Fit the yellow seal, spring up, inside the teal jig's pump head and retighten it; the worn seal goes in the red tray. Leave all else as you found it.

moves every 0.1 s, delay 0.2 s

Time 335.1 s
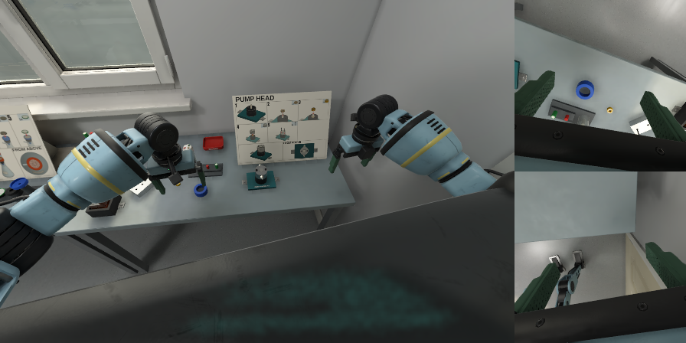C550 R578632359500600499597500524110e616585293 L445630337500600499403500476110e400581276 E486551

hold
R491500502
R476500506
R461500509
R450500512
R444500513
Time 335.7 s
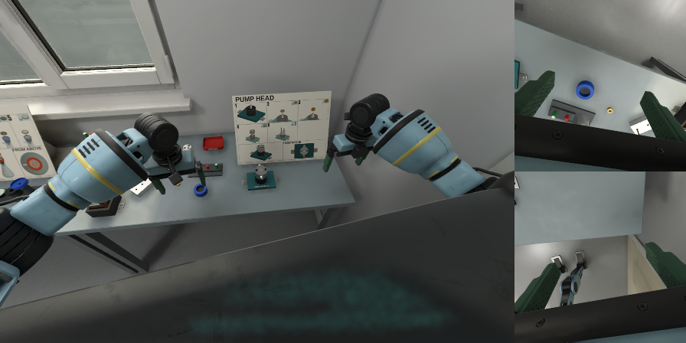C550 R571632360500600499597500524110e613586295 L445630337500600499403500476110e400581276 E486551

R442500513
R443500514
R443499514501500500500
R443499513
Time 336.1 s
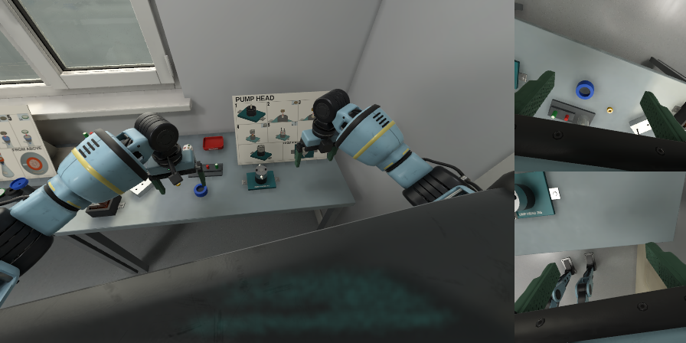C550 R547632366500600499597500524110e596590305 L445630337500600499403500476110e400581276 E486551

R442500513
R443500514
R444500514
R453499511
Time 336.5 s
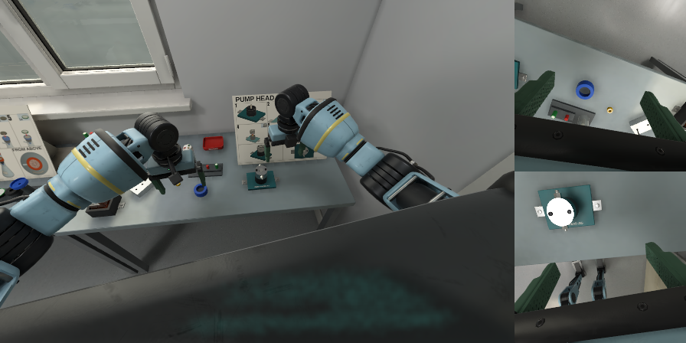C550 R522632372500600499597500524110e574588313 L445630337500600499403500476110e400581276 E486551

R465499508
R480500505
hold
R499500500
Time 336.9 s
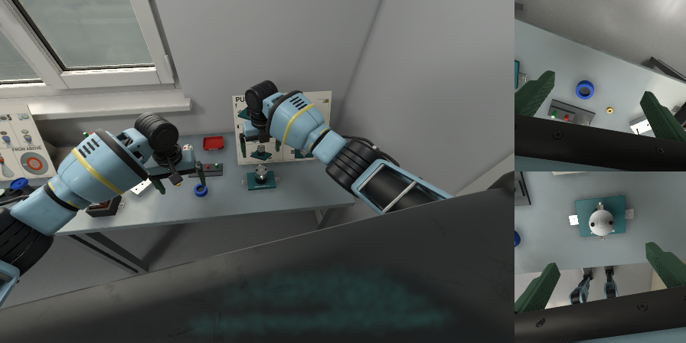C550 R504632376500600500597500524110e554582317 L445630337500600499403500476110e400581276 E486551

hold
hold
B504500496
B514499484
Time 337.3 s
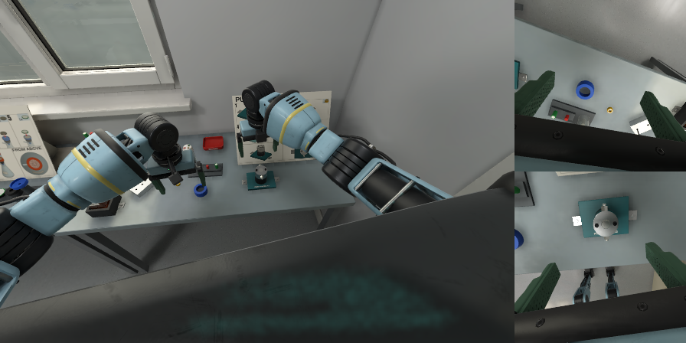C550 R503632376500600500597500524110e552581317 L445630337500600499403500476110e400581276 E486551

B528497469
B541495454
B551494443
B558492435
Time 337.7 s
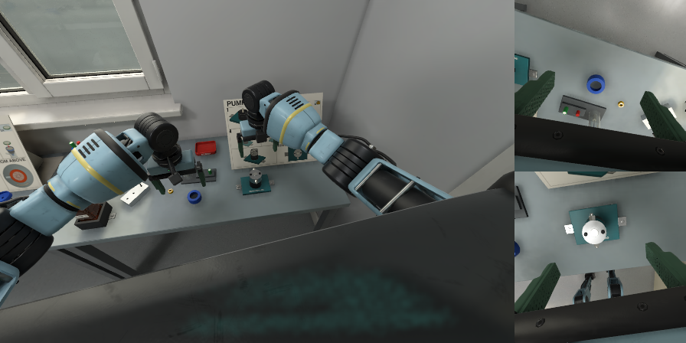C550 R503631377500600500597500524110e551581317 L445630338500600500403500476110e400581274 E486551

R500501501500500500500 B561492431
B561492430
B558492434
B551493442
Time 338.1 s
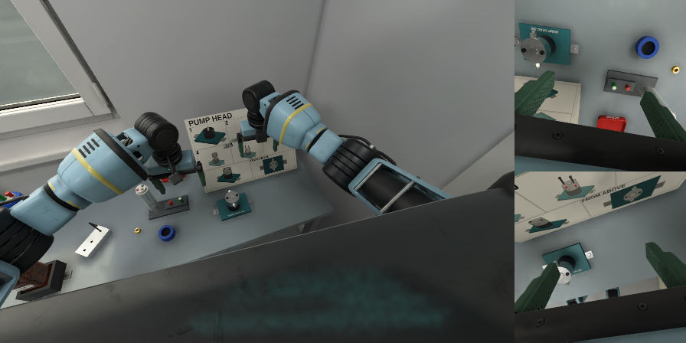C550 R503632376500600500597500524110e550581315 L445630338500600499403500476110e400581270 E486551

B541495453
R501498497 B529496466
B515498482
hold
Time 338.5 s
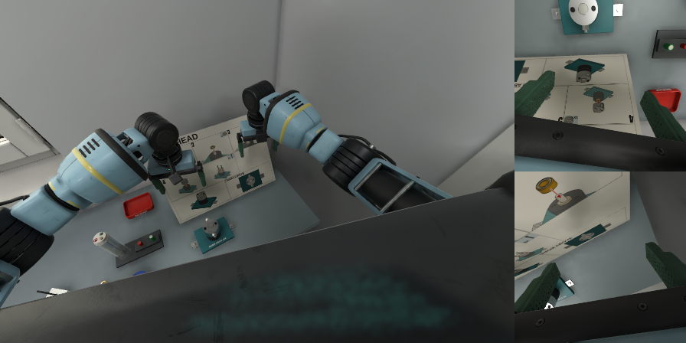C551 R503633376500600500597500524110e551581315 L445630337500600498403500476110e400581272 E486551

hold
hold
hold
hold
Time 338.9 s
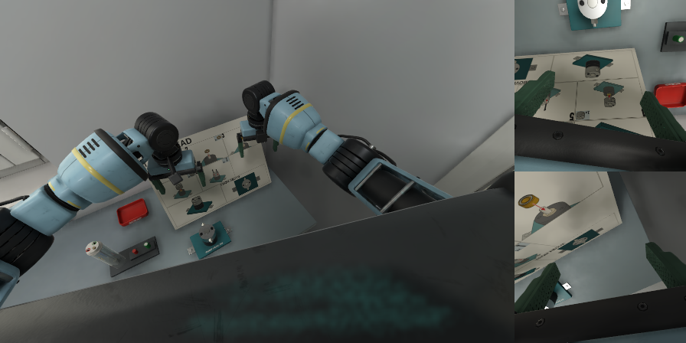C550 R503632376500600500597500524110e552581318 L445630338500600499403500476110e400581277 E486551

hold
hold
hold
hold
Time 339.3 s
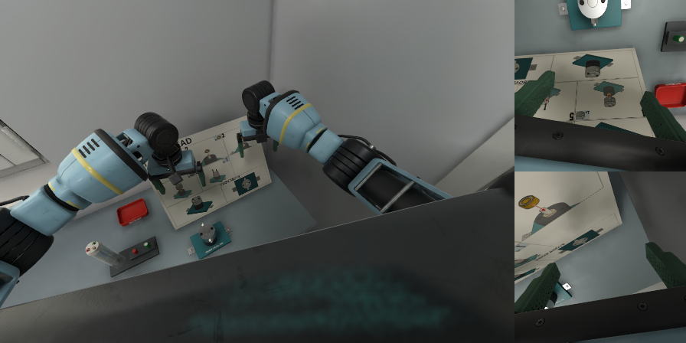C550 R503632376500600500597500524110e552581317 L445630337500600499403500476110e400581276 E486551

hold
E508501
E529504
E562508
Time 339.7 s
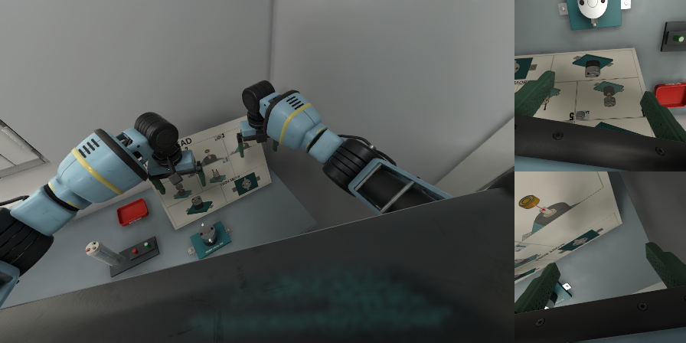C550 R503632376500600500597500523110e552581317 L445630337500600499403500476110e400581276 E486551

E596512
E623515
E637517
E637517
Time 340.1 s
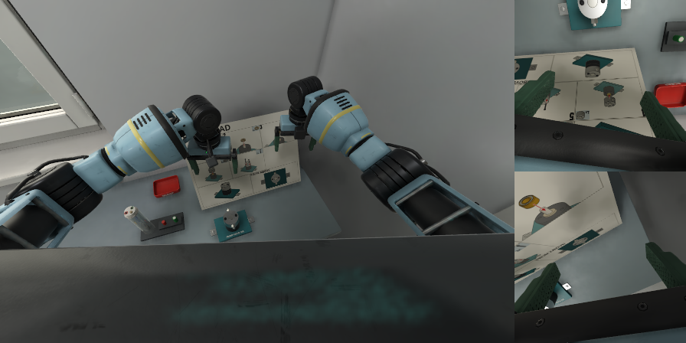C552 R543631371500600500600500496110e574580300 L477629349500600499400500503110e417580302 E502553

E623516
E596512
E559508
hold
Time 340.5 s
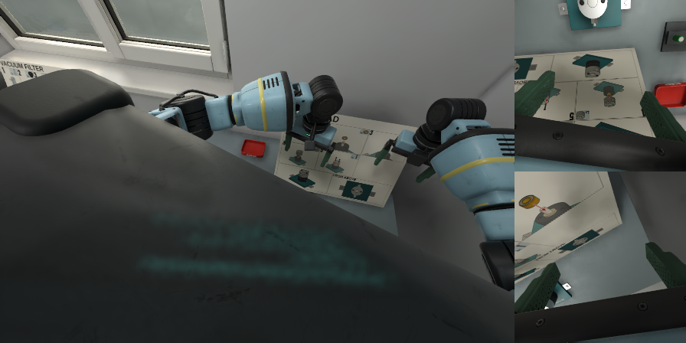C557 R613630327500600500582500443110e601579251 L545628345499600499418500557110e470579338 E535557

hold
hold
hold
hold
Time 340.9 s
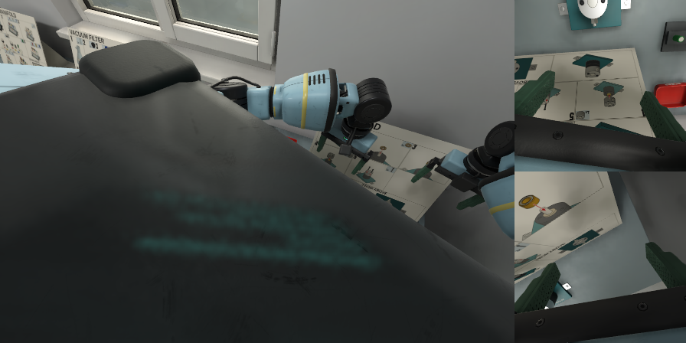C558 R626630310500600500573500431110e603579237 L562628337499600499427500568110e486578342 E543558

hold
E499499
E484492
E458480
E432468
E422463
E434469
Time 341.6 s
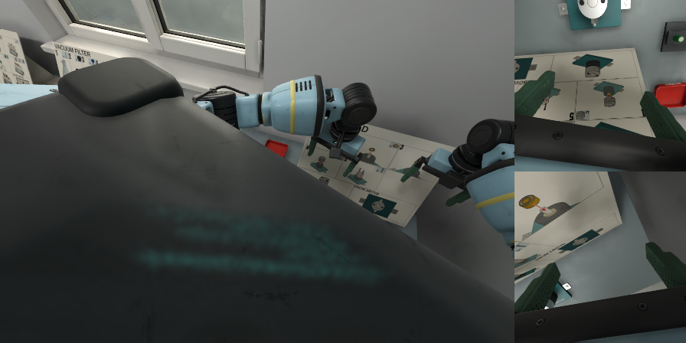C555 R618630321500600500579500439110e602579246 L551629342499600499421500561110e475579339 E538555

hold
hold
hold
hold
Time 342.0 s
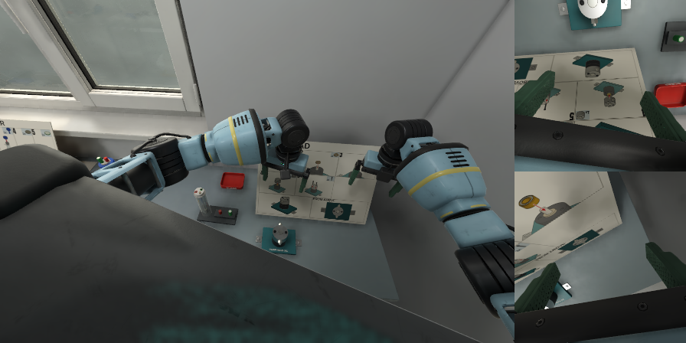C548 R590633346500600500592500461110e594582269 L521631349500600499408500538110e448582327 E523548

hold
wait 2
L484499499500507500460
L467498498500515500460
L451497497501522500460
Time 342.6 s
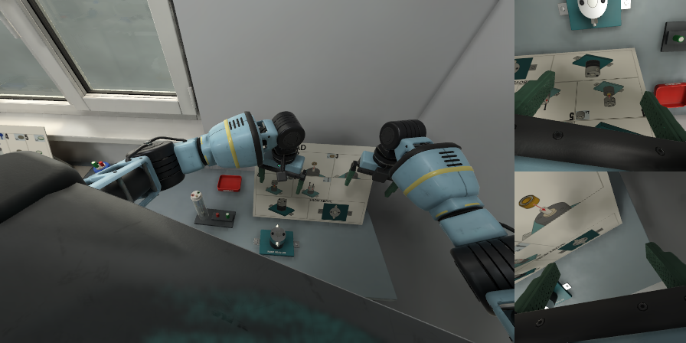C548 R589633347500600500593500462110e594582270 L519631349500600499408500539110e447582326 E522548

L443497495501527501460
L439497495500529501460
L439497495500529501500
L438498495500529502500
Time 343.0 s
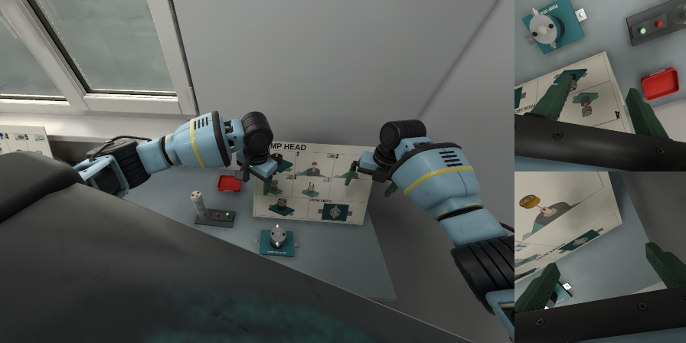C548 R589633347500600500593500462110e594582270 L497630348499600501426499568070e428581325 E522548

L438499495500529502500
L439503496499529502500
L439507495499529502500
L440511495500528501500
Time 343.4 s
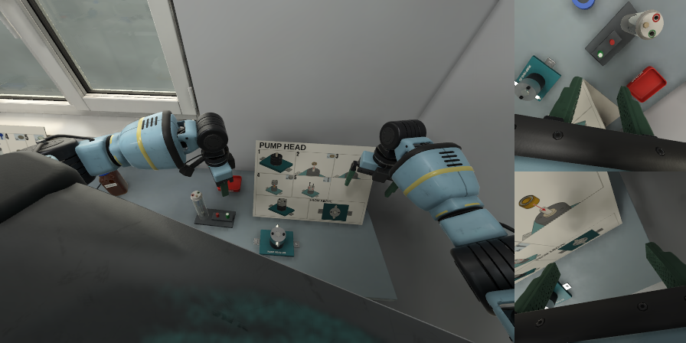C548 R589633347500600500593500462110e594582270 L471629346498600501462498592039e403574318 E522548

L441514495500528501500
L441518495500528502500
L442520496500528502500
L442521496499528502500
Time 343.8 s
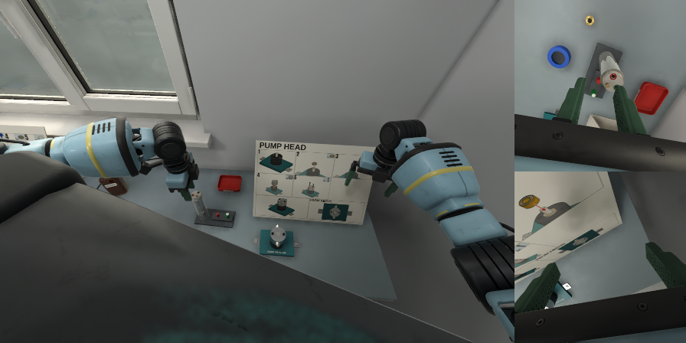C548 R589633347500600500593500462110e594582270 L445634343497600502503498600036e383565306 E522548

L443521496499527502500
L444522495500527501500
L447521496500525501500
L460519497500519501500
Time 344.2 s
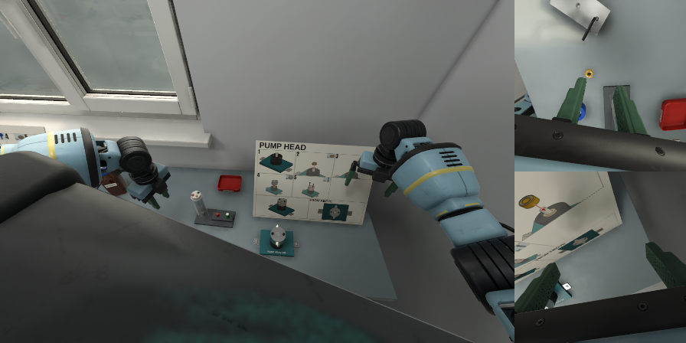C548 R589633347500600500593500462110e594582270 L420643342496600503542499591036e372556294 E522548

L475517498500512501500
L488511499500506501500
hold
hold
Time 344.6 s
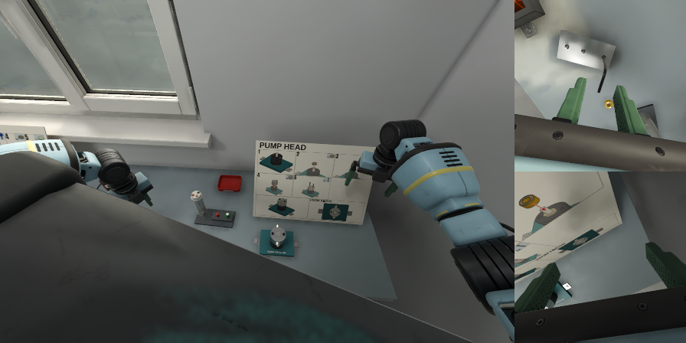C548 R589633347500600500593500462110e594582270 L404651340496600503563500577036e369551289 E522548

hold
hold
L501511504500502500488
L501523507500503500500
L500531505500502500500
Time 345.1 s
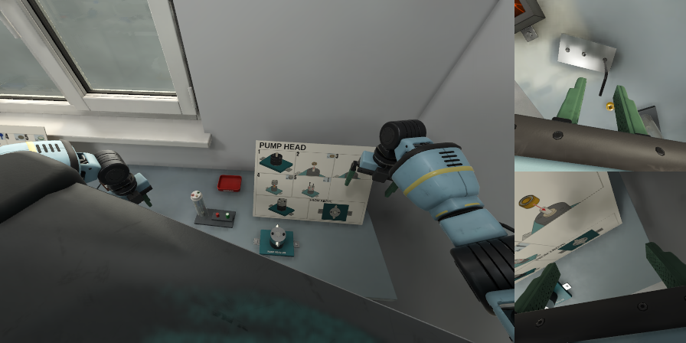C548 R589633347500600500593500462110e594582270 L404652341496600504564500577036e369552289 E522548

L498532503
L498529502
L499523501e507511507
L500513500
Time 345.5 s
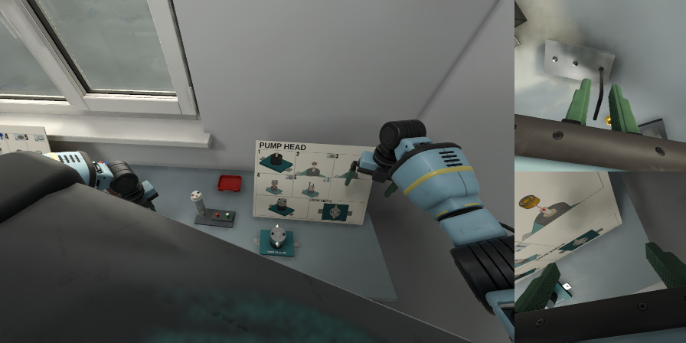C548 R589633347500600500593500462110e594582270 L404666343496600504566500575024e372561293 E522548

L500503501
hold
L500500500500501500476
hold
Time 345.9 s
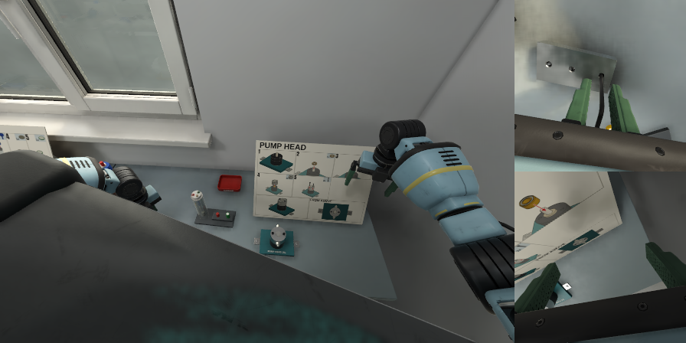C548 R589633347500600500593500462110e594582271 L404670343496600504566500575024e374563295 E522548

L500500500500500500500
hold
hold
hold
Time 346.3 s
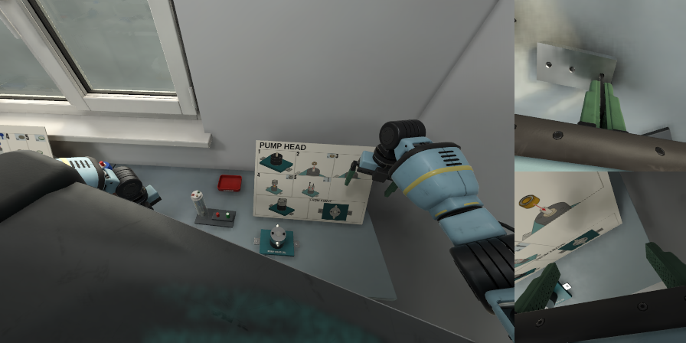C548 R589633347500600500593500462110e594582271 L404670343496600504566500575004e374563295 E522548

L500486500
L500472500
L502463500
L505461498500501500500
L513461495500503500500
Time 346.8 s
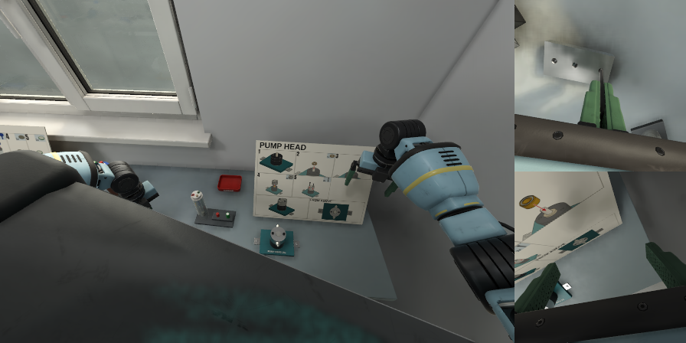C548 R589633347500600500593500462110e594582271 L404662343496600504566499575004e372559293 E522548

L524464492499506500500
L538476487499509500500
L550488483499512500500
L556496481499514500500
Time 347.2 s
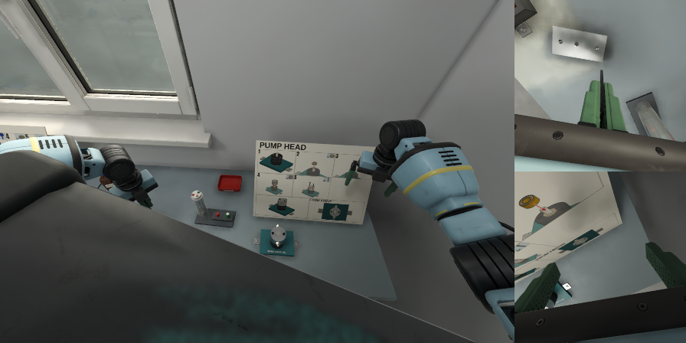C548 R589633348500600500593500462110e594582271 L414645340496600504573500569004e369552290 E522548

L557498481498514500500
L557499481498513499500
L558499482499513499500
L558499483499514499500e530527527
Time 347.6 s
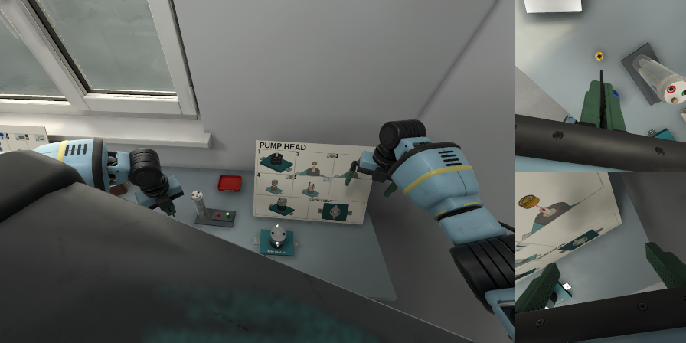C548 R589633347500600500593500462110e594582271 L436644332497600503584501555004e374559296 E522548

L558498485499514500500e535527529
L559498488499514500500e541527529
L559499490499514499500
L559498493499514499500
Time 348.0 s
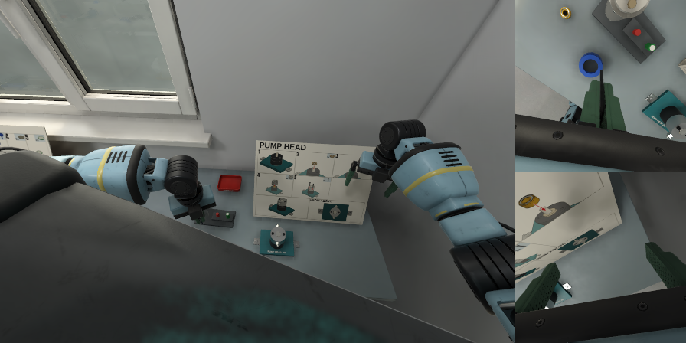C548 R589633347500600500593500462110e594582270 L461643325498600502593502536004e386571307 E522548

L559499493499513499500
L560499494500513499500
L560498495500514499500
L558499495500514500500
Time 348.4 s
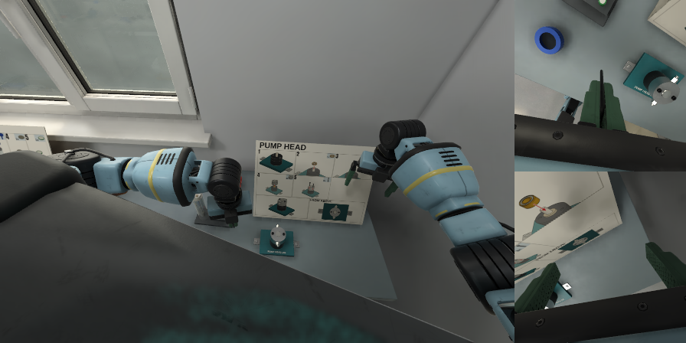C548 R589633347500600500593500462110e594582270 L486643322499600500599501516004e407581318 E522548

L555501496499512499500
L541506497499509499500
L525509498500506499500
L511508499
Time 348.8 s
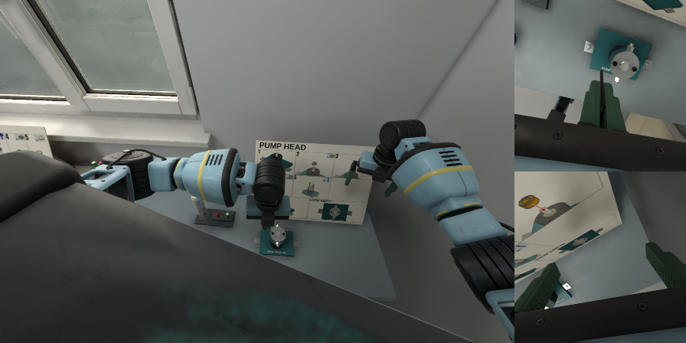C548 R589633347500600500593500462110e594582270 L510643320500600499600500497004e432586323 E522548

hold
L500500500500500500500
hold
L500501500
L499506502
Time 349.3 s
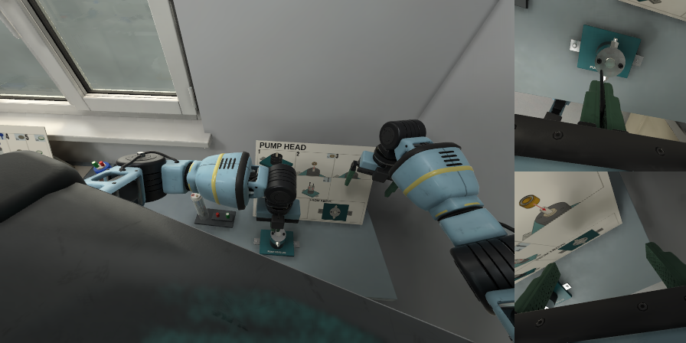C548 R589633347500600500593500462110e594582270 L515645320500600500600500493004e438588323 E522548

L497510504
L497510504
L498509504
L499507502
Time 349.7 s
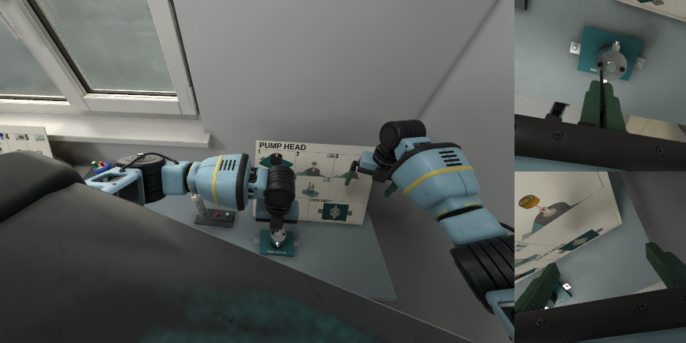C548 R589633347500600500593500462110e594582270 L514648321500600500600500493004e438588323 E522548

L500505500
L500505500
L500505500
hold
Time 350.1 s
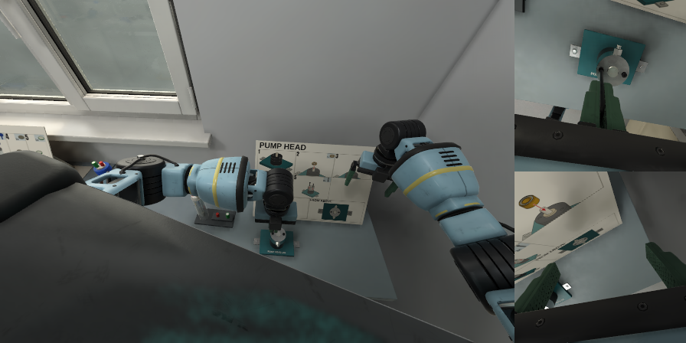C548 R589633347500600500593500462110e594582270 L514651321500600500600500493004e438589322 E522548

hold
hold
hold
L499501500
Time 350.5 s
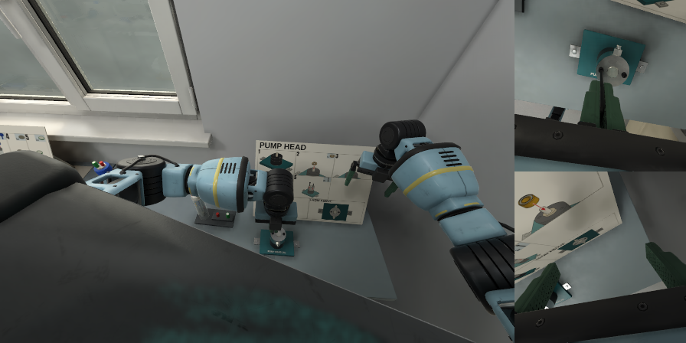C548 R589633347500600500593500462110e594582271 L514651322500600500600500493004e438589322 E522548

L499498500
hold
L500500501
L500503500
L500505500
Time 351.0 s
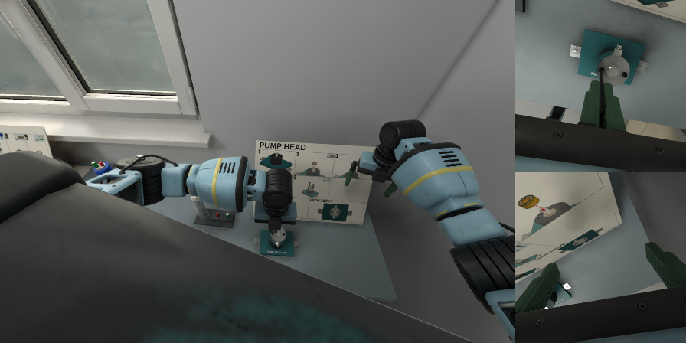C548 R589633347500600500593500462110e594582270 L514651321500600500600500493004e437589322 E522548

L500504500
hold
hold
L501501500500476500500
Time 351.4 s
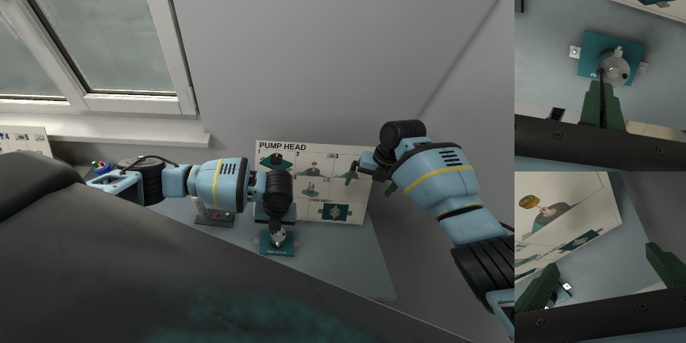C548 R589633347500600500593500462110e594582271 L514652322500600500600500493004e437590322 E522548

L503501500500452500500
L503501501500442500500
L503501502500441500500
L502501503500441499500
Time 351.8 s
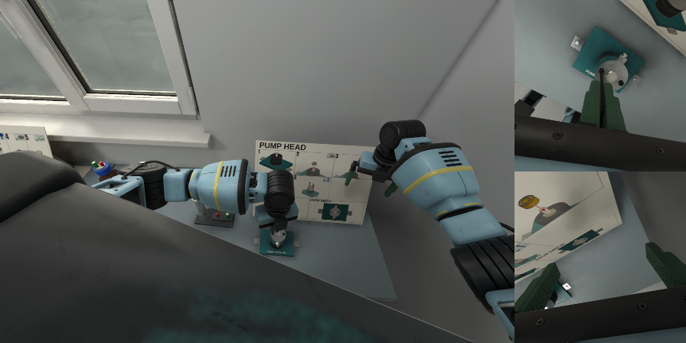C548 R589633347500600500593500462110e594582270 L515652322500600500593500537004e438592320 E522548

L502501503500441499500
L501501504499441499500e503514489
L500501504499441500500
L499501504500442500500
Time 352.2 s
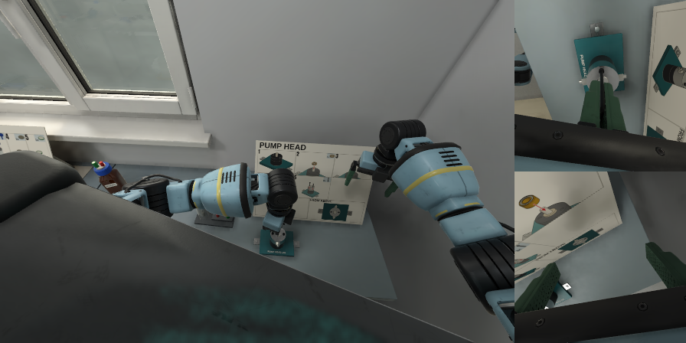C548 R589633347500600500593500462110e594582270 L516652323500600501531500595004e440599315 E522548

L498501504500442500500
L497501503500441499500
L496501503500441500500
L496501502500442500500
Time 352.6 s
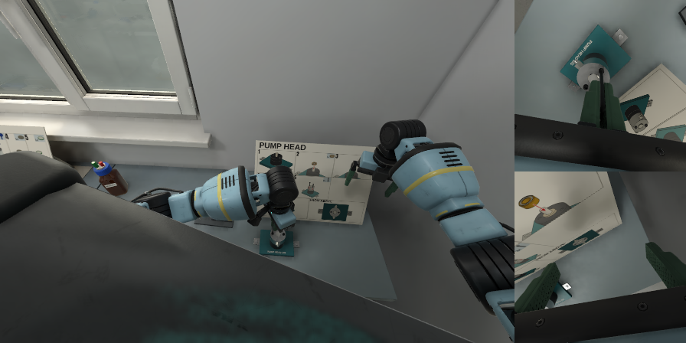C548 R589633347500600500593500462110e594582270 L515652324500600500438500579004e441607307 E522548

L495501502500442500500
L495501501500441500500
L495501500499441500500e508514479
L495501499500442500500
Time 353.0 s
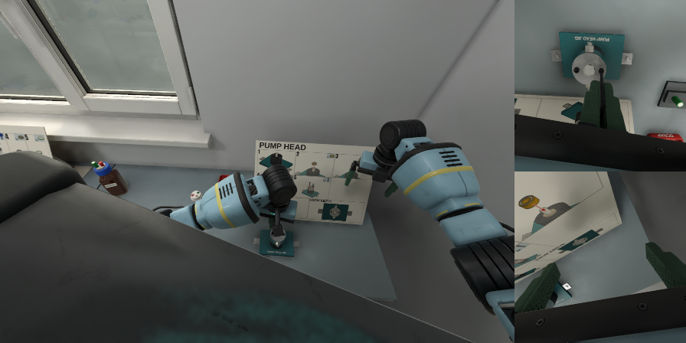C548 R589633347500600500593500462110e594582270 L514652325500600500401500515004e443613301 E522548

L495501498500442500500
L496501498500441500500
L496500497499446500500
L498497498500468500500e508504489
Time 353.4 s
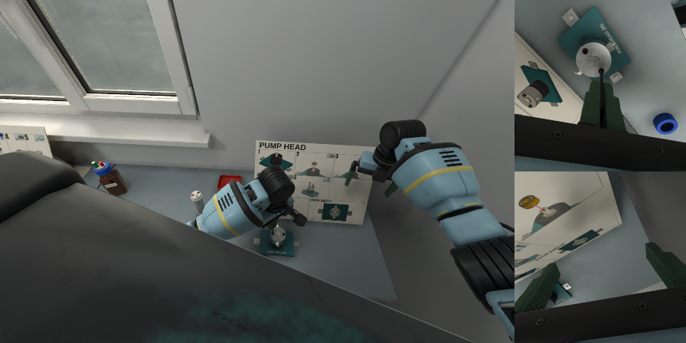C548 R589633347500600500593500462110e594582270 L513652325500600500425500434004e448619290 E522548

L499494499500495501500
L500494501499525501500e491492520
L502498503500548500500e485488528
L503500504500558500500
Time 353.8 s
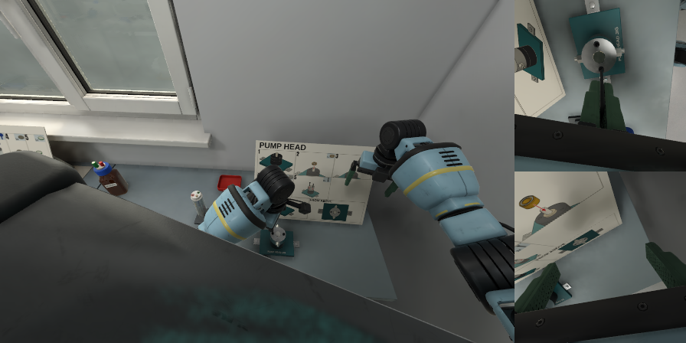C548 R589633347500600500593500462110e594582270 L512650324500600500449500414004e451621285 E522548

L504499502500560500500
L504499501500559500500
L504500500500559500500
L504500499500559501500
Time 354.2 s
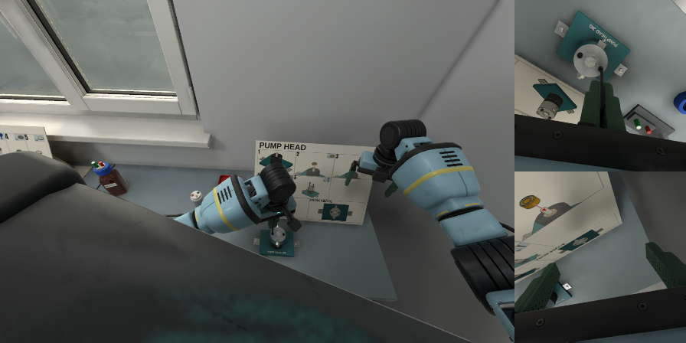C548 R589633347500600500593500462110e594582270 L514650325500600501400500492004e444614299 E522548

L504500499499559501500
L504500498499560501500
L503500497500560500500
L502500496500559500500
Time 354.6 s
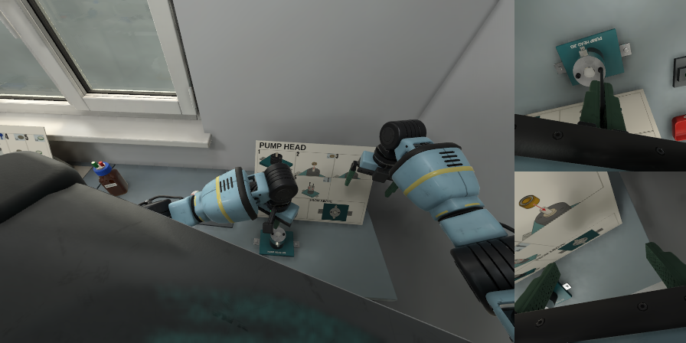C548 R589633347500600500593500462110e594582270 L515650325499600500423499564004e442609306 E522548

L501500496500559500500
L500500496500559500500
L500500497500559501500
L499500497500560501500
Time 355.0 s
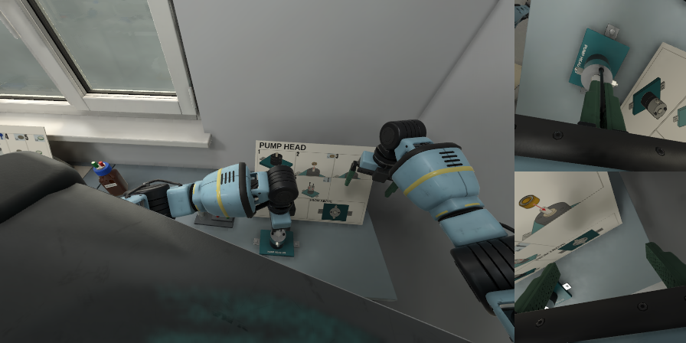C548 R589633347500600500593500462110e594582270 L516650323500600500501500600004e440602313 E522548

L498500497500560501500
L497500497500559500500
L497499497500559500500
L496499498500559501500
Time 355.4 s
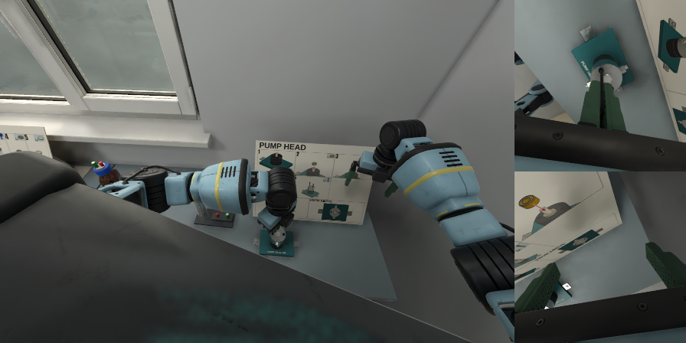C548 R589633347500600500593500462110e594582270 L515650322499600500578500563004e439595318 E522548

L496500500500559501500
L497500501500560501500
L497500501500560500500
L497500502500559500500
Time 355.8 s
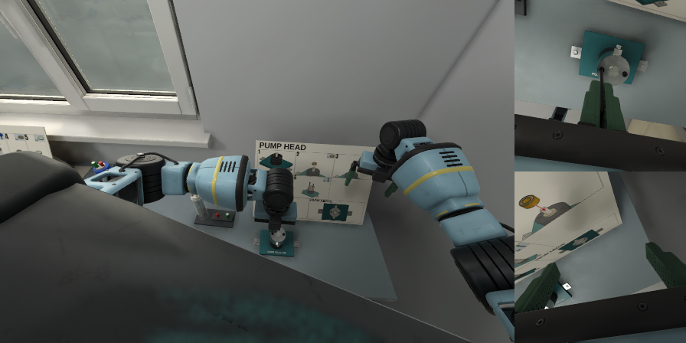C548 R589633347500600500593500462110e594582270 L513650321499600500595501469004e437586324 E522548

L497500503500555501500
L498501502500535501500
L500502501
L500504500500502500500
